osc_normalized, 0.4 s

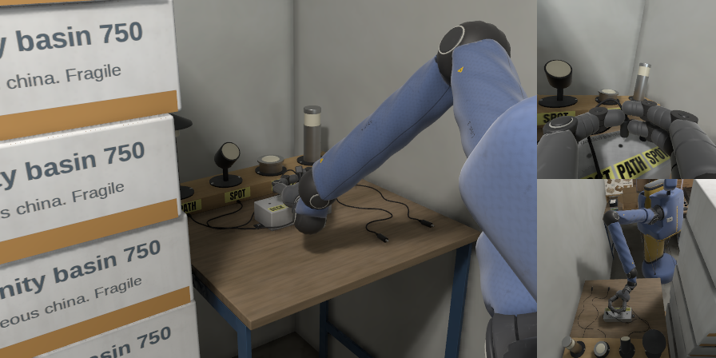R 659 -1036 111, 43 -90 0, -90 -43 11, 0, tips 0 -14 159, 15 3 160, -15 13 161. Base. Camera 160 318 671, 37 -85 -37, -92 -39 -2

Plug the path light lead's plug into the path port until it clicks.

[0.002, -0.003, -0.006, 0.000, 0.000, 0.000, 1.00, 0.000, -0.006, 0.000, 0.000, 0.000, 0.000, 0.000, 0.000, 0.000, 0.000, 0.000, 0.000]
